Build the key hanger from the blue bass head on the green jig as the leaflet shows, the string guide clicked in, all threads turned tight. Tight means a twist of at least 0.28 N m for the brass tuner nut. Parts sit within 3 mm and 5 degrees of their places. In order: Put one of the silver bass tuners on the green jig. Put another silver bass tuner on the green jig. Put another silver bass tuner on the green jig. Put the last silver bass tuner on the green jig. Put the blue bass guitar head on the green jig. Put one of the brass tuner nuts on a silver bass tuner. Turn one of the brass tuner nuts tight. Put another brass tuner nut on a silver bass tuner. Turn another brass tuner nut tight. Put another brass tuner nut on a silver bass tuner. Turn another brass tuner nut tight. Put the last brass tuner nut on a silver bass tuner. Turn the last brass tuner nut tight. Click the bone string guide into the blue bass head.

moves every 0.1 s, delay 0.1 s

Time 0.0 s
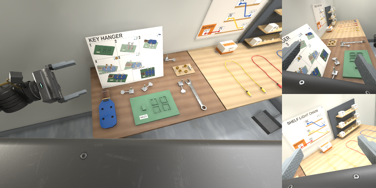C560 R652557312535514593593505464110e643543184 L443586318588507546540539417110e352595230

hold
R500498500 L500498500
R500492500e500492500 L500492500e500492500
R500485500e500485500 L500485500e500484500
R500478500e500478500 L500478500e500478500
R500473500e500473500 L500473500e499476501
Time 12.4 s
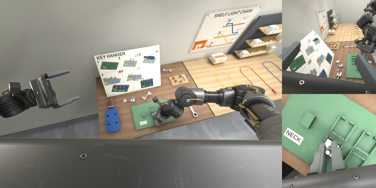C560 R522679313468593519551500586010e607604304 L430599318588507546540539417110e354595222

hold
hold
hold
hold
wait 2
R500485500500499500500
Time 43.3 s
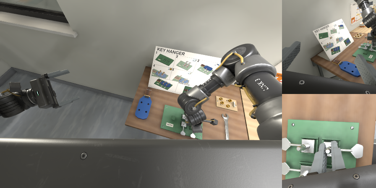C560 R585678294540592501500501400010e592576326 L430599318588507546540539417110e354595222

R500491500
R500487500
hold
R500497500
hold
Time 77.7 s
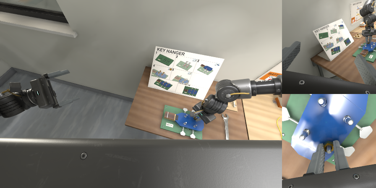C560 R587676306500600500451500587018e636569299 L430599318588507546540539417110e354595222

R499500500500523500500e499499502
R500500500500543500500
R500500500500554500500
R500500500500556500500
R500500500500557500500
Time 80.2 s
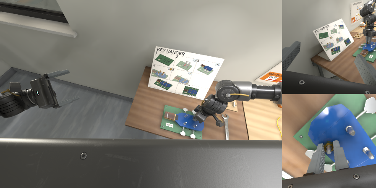C560 R586676306500600500423500436018e639577292 L430599318588507546540539417110e354595222

R500500501500553500510
R500500500500534500509
R500499500500513500500
hold
hold
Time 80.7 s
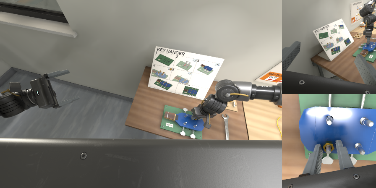C560 R587676306500600500400500502028e639578292 L430599318588507546540539417110e354595222

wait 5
R500500499
hold
hold
hold
R500500500500478500500
R500500500500456500500e500496503
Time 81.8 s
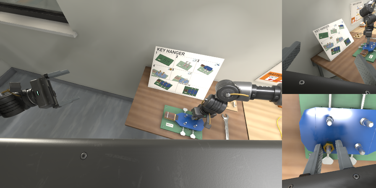C560 R587676306500600500400500499027e639578292 L430599318588507546540539417110e354595222

R500500500500444500500
R500500500500443500500
R500500500500444500500e500496503
R500500500500444500500
R500500500500443500500
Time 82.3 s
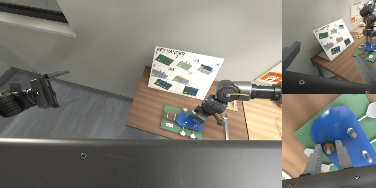C560 R587676306500600500445500416027e639577293 L430599318588507546540539417110e354595222

R500500500500444500500
R500500500500444500500e499496503
R500500500500444500500
R500500500500444500500
R500500499500443500500e500495503
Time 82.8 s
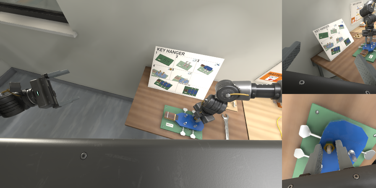C560 R587676306500600500541500409027e638575294 L430599318588507546540539417110e354595222

R500500500500443500500
R500499501500444500500
R500500500499444500500
R500500499499443500500
R500500500500444500500e499495504
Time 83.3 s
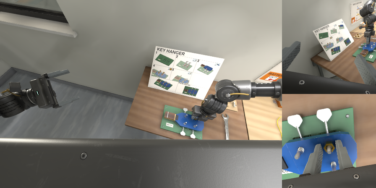C560 R587676306500600500597500477027e638574296 L430599318588507546540539417110e354595222

R500500500500444500500
R500500500500444501500
R500500500500444501500
R501499500500444500500e499495503
R500500500500444500500
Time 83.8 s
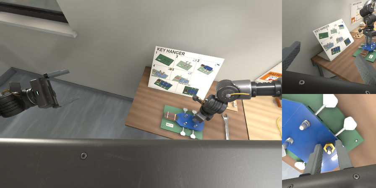C560 R587676306500600500564500576027e637572297 L430599318588507546540539417110e354595222

R500500500500444500500
R500500500500443500500e498494505
R500500500500443500500
R500500500500447500500
R500500500500466500500
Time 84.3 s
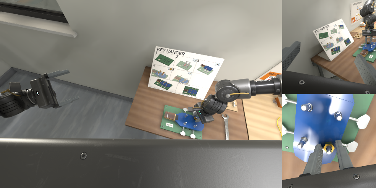C560 R587676306500600500470500596027e636569299 L430599318588507546540539417110e354595222

R500499500500486500500
hold
R500500500500500500473
hold
hold
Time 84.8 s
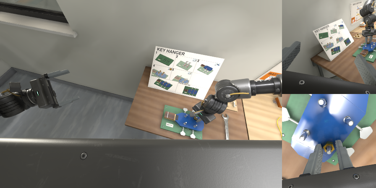C560 R587676306500600500451500587027e636569300 L430599318588507546540539417110e354595222

hold
R500500500500504500500
R500500500500523500500
R501500500500543500500
R501500500500554500500e502502497
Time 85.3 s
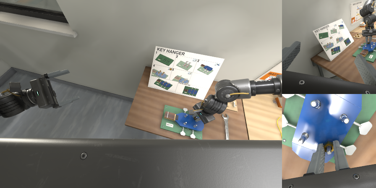C560 R587676306500600500462500593018e636570299 L430599318588507546540539417110e354595222

R500500500500556500500
R500500500500556500500
R500500500500556500500
R500500500500556500500e501504497
R500500500500557500500
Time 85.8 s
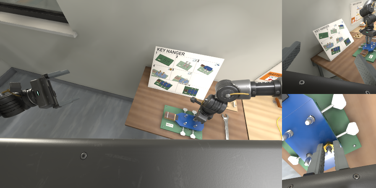C560 R587676306500600499564500577018e637572297 L430599318588507546540539417110e354595222

R500500500500557500500
R500500500500557500500e501502498
R500500500500556500500
R500500500500556499500
R500500500500556499500
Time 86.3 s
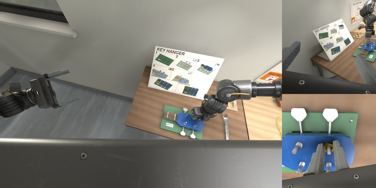C560 R587676306500600500600500497018e638573296 L430599318588507546540539417110e353595222

R500500500500556500500e501501498
R500500500501556500500
R499500500501557500500
R499500500500557500500
R500500500500556500500
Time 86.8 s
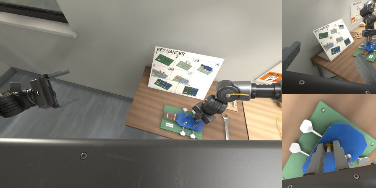C560 R587676306500600500542500409018e638575295 L430599318588507546540539417110e354595222

R500500500500557500500e500502499
R500500500500556500500
R500500500500556500500
R500500500500557500500
R500500500500557500500e500502498
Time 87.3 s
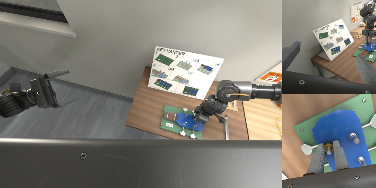C560 R587676306500600500446500416018e639577293 L430599318588507546540539417110e354595222

R500500500500556500500
R500500500500556500500
R500500500500552500510
R500500500500535500509
hold
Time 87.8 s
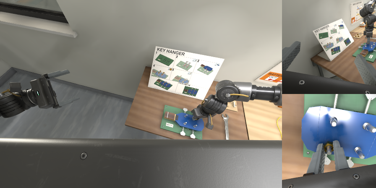C560 R587677306500600500400500496020e639579291 L430599318588507546540539417110e354595222

hold
hold
R500500500
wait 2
R500500500500478500500e499496504
R500500500500456500500
R500500500500444500500
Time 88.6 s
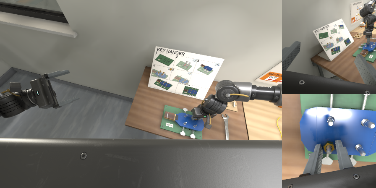C560 R587677306500600500400500491027e639578292 L430599318588507546540539417110e354595222

R499500500500444500500
R500500500500443500500e500496503
R500500500500444500500
R500499500500443500500
R500500500500443500500e499496503
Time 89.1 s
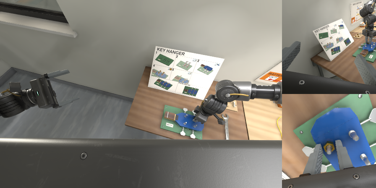C560 R587677306500600500454500411027e638577293 L430599318588507546540539417110e354595222

R500500500500444500500
R500500500500444500500
R500500500500444500500
R500500500500444500500e499495504
R500500500500444500500
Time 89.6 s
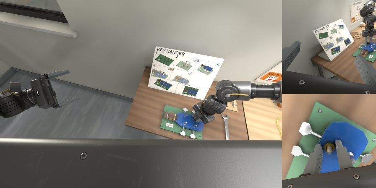C560 R587677306500600500550500414027e638575294 L430599318588507546540539417110e354595222

R500499500500443500500
R500500499500443500500
R500500499500443500500e499496503
R500500500500444500500
R500500500499444500500
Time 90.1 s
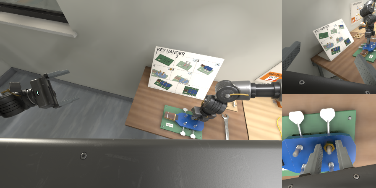C560 R587677305500600500600500497027e637574296 L430599318588507546540539417110e354595222

R500500500499444500500
R500500500500444500500e499496503
R500500500500444501500
R500500500500444501500
R500500500500443500500e499495504
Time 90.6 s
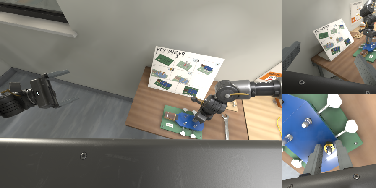C560 R587677306500600500557500582027e637572298 L430599318588507546540539417110e354595222

R500499500500443500500
R500499500500443500500
R500500500500447500500
R500500500500467500500e498497503
R501500500500486500500
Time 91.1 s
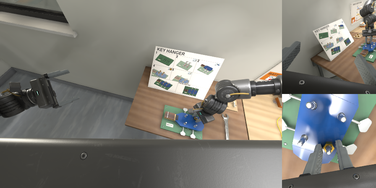C560 R587676306500600500470500595027e636570299 L430599318588507546540539417110e354595222

hold
R500500500500500500473
hold
hold
hold
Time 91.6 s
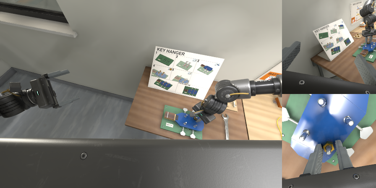C560 R587677306500600500451500587020e636569300 L430599318588507546540539417110e354595222

R500500500500504500500
R500500500500522500500
R500500500500542500500
R500500500500552500500e501504497
R500500500500554500500
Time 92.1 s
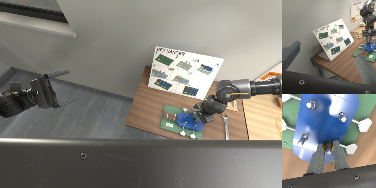C560 R587677306500600500479500598018e636570299 L430599318588507546540539417110e354595222

R500500500500554500500
R500500500500554500500e501502498
R500500500501555500500
R500500500500555499500
R500500500500555500500
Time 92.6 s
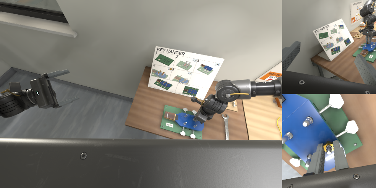C560 R587676306500600500568500573018e637572297 L430599318588507546540539417110e354595222

R500500500500555500500e501502498
R500500500500555500500
R500500500500554500500
R500500500500555500500
R500500500500554499500e500503499
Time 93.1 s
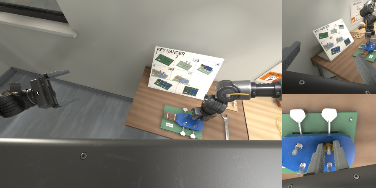C560 R587677306500600500599500483018e638574295 L430599318588507546540539417110e353595222

R500500500500554499500
R500500500500554500500
R500500500500555500500e501502498
R500500500500555500500
R500500500500554500500
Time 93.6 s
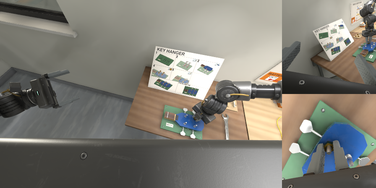C560 R587677306500600500541500409018e638575294 L430599318588507546540539417110e354595222

R500500500500555500500
R500500500500555500500e500502499
R500500500500555500500
R500500500500550500500
R500500500500547500500
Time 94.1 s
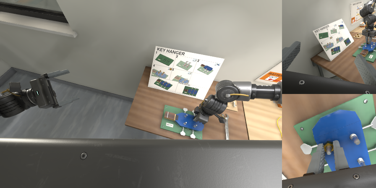C560 R587677306500600500457500410018e639577293 L430599318588507546540539417110e354595222

R500500500500545500500
R500500500500542500500e500501499
R500500500500528500500
hold
hold
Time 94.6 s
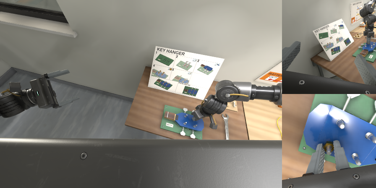C560 R587677306500600500405500468020e639578292 L430599318588507546540539417110e354595222

hold
R500500500500501500510
R500500500500501500507
hold
hold
hold
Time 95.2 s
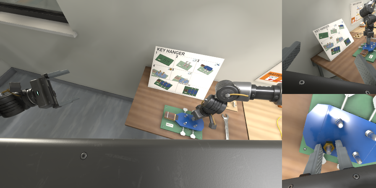C560 R587677306500600500405500470027e639578292 L430599318588507546540539417110e354595222

hold
R500500500500480500500
R500500500500459500500
R500500500500449500500
R500500500500448500500e499495504
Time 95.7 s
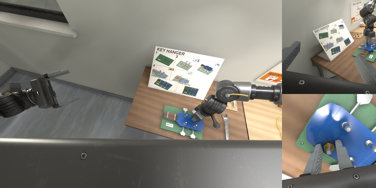C560 R587677306500600500421500438027e639578292 L430599318588507546540539417110e354595222

R500500500500448500500
R500499500500449500500
R500500499500448500500
R500500500500448500500
R500500500500448500500e499495504
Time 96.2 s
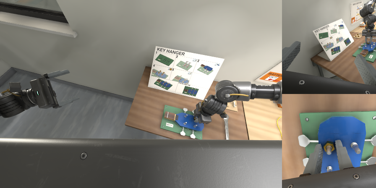C560 R587677306500600500502500400027e638576293 L430599318588507546540539417110e354595222

R500500500500449500500
R500500500500448500500
R500497500500451500500
R501484500500465500500
R503472502500481500500
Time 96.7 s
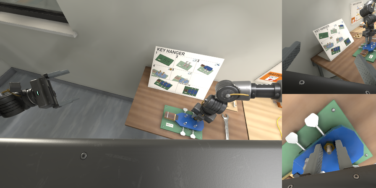C560 R587676306500600500579500438027e638575295 L430599318588507546540539417110e354595222

R511471507500486500500
R521477513500484500500e513477490
R529487517499482500500
R532496519499481500500
R533500520500481500500
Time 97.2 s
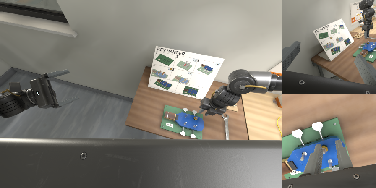C560 R596665311500600500594500465027e643565291 L430599318588507546540539417110e354595222

R533500521500480500500
R534499520500480500500
R533500520500481500500
R532500520501481500500
R533500521501480500500
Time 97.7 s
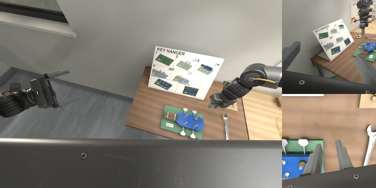C560 R613665322500600499600500499027e647562285 L430599318588507546540539417110e354595222

R533500520500481500500
R533500520500481500500e499493503
R533500520501480499500
R533499520501480499500
R533499520500481500500
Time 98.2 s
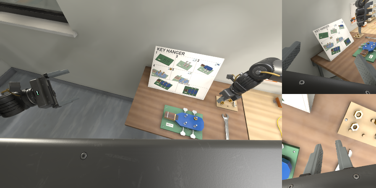C560 R630665332500600500594500533027e647559286 L430599318588507546540539417110e353595222

R532500520500481500500
R533502520500480500500
R530505518500481499500
R522515513500484499500
R512524507501488500500
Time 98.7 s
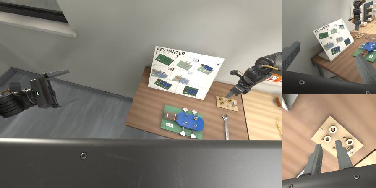C560 R645665341500600499580501560027e643559292 L430599318588507546540539417110e353595222

R505519502501494500500
hold
R500500500
hold
hold
